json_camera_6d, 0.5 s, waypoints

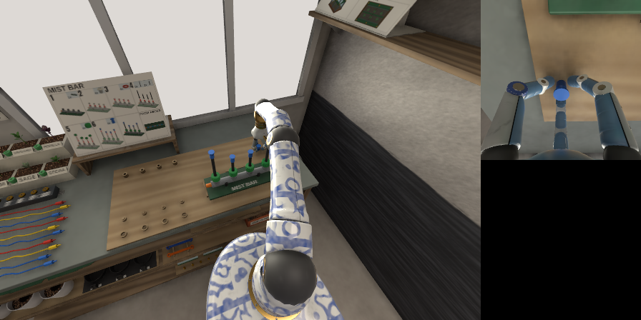R 100 -68 1027, 0 66 75, -98 -14 12, 26, tips 0 -20 147, 18 10 147, -19 11 147. Base. Camera 1514, 0 -66 -75
{"arm": {"position": [0.100, -0.068, 1.027], "rotation": [-0.181, 0.736, -0.653, -0.983, -0.138, 0.117], "gripper": 0.026, "thumb": [0.000, -0.020, 0.147], "index": [0.018, 0.010, 0.147], "middle": [-0.019, 0.011, 0.147]}, "base": [0.000, 0.000, 0.000]}

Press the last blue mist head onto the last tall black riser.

{"arm": {"position": [0.100, -0.068, 1.028], "rotation": [-0.181, 0.736, -0.652, -0.983, -0.138, 0.117], "gripper": 0.000, "thumb": [0.000, -0.011, 0.147], "index": [0.009, 0.005, 0.147], "middle": [-0.010, 0.006, 0.147]}, "base": [0.000, 0.000, 0.000]}
